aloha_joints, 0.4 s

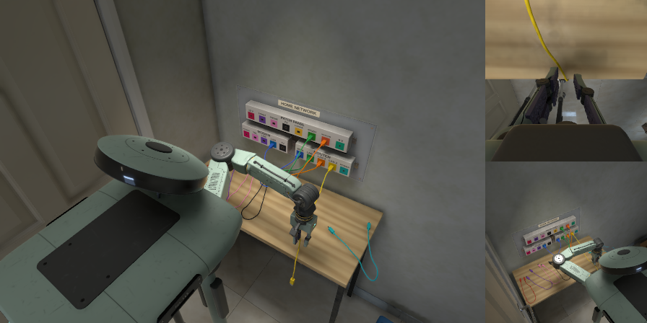R joints -34 99 84 130 -101 -88 -97, 531 -194 77, 0 0 -100, -1 -100 0, 27. Torso joints 587. Base. Camera -167 -499 1123, 59 48 -65, 59 -81 -6
[-0.587, 1.736, 1.474, 2.276, -1.760, -1.538, -1.686, 0.22, 0.587, 0.000, 0.000, 0.000]

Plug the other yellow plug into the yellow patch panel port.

[-0.591, 1.730, 1.496, 2.285, -1.740, -1.523, -1.767, 0.18, 0.587, 0.000, 0.000, 0.000]
